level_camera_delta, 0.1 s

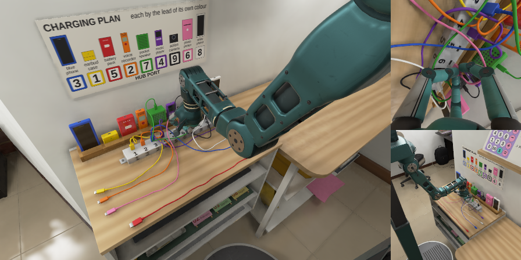R -53 526 620, -34 82 46, -46 -58 68, 4, tips 0 -2 146, 13 8 151, -12 7 151. Base. Camera 592, 1 67 74, 100 -1 0

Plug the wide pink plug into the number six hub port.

R502499501500500500514t500513490i469483476m530482475 B500500500
